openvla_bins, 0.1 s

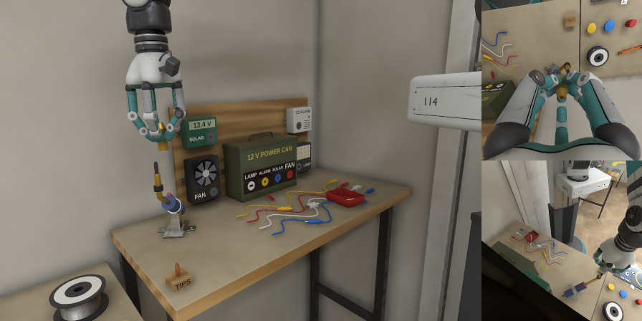R -154 -51 576, 5 97 23, -93 -4 37, 14, tips 0 -14 146, 14 -4 146, 9 12 146, -9 12 146, -14 -5 145. Camera 1194, -4 -97 -23

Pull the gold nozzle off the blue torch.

137 137 130 129 146 132 0 128 128 128 128 128 128 128 128 128 128 128 128 128 128 128
